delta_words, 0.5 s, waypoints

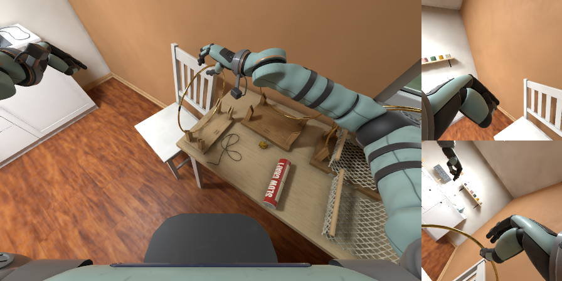R -17 265 444, -51 72 47, -59 -69 42, 21, tips 12 22 104, 17 56 106, 3 56 105. L -342 226 377, 35 75 56, 56 31 -77, 0, tips 18 -37 68, 15 -40 104, 5 -37 63. Base. Head 0 50. Camera 1357, 0 84 54, 100 0 0

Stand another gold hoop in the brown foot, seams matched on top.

R left 55 down 25 near 81 tipaway 25 tipright 23 close 1t500500500i500500500m500500500 L left 1t501499500i500499500m500501500 B500500500
